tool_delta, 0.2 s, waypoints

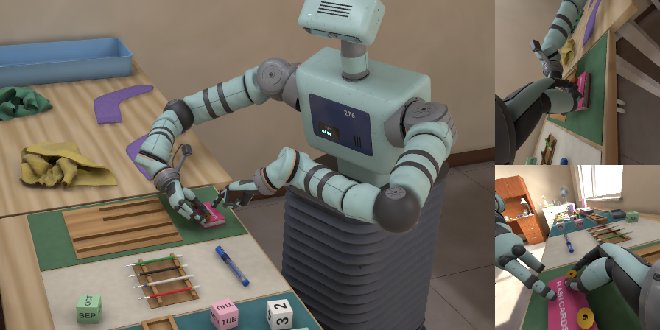R -72 840 1437, 81 57 -14, -17 0 -99, 8, tips 14 24 104, 13 52 105, 6 37 55. L -9 841 1446, -30 94 -15, 87 21 -44, 0, tips 28 -65 80, 24 -93 102, 5 -34 53. Base. Camera 868, 2 44 90, 100 -4 0

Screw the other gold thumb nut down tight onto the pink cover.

R500503501509499495492t499505499i501495499m500500501 L499497503500500500500t500500501i500501500m500500500 B500500500
